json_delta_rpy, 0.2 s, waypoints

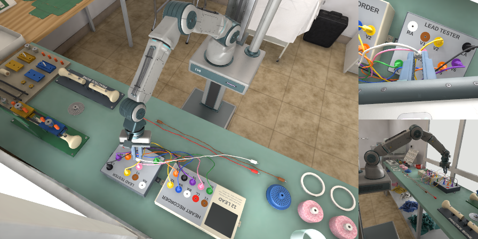R 762 -48 172, 35 19 -92, 47 -88 0, 12. Base. Camera 951 207 958, -46 -22 -86, -49 87 5

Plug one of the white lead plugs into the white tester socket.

{"arm": {"position": {"x": 39.7, "y": 32.9, "z": -23.5}, "rotation": {"roll": 3.7, "pitch": -6.8, "yaw": -6.4}, "grip": 0.00}}
